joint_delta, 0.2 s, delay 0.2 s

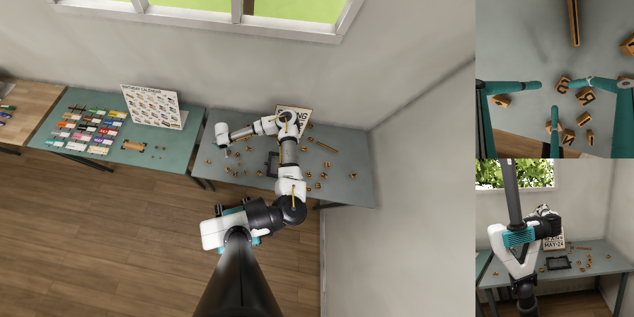R joints 90 25 -118 106 82 -63 -154, 521 -42 43, 0 0 -100, -55 -84 0, 57, tips 0 -35 180, 30 17 180, -30 17 180. Torso joints 465. Base. Camera 34 -19 1124, 35 -8 -93, -24 -97 0

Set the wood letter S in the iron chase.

R466493489462478522474501t500500500i500500500m500500500
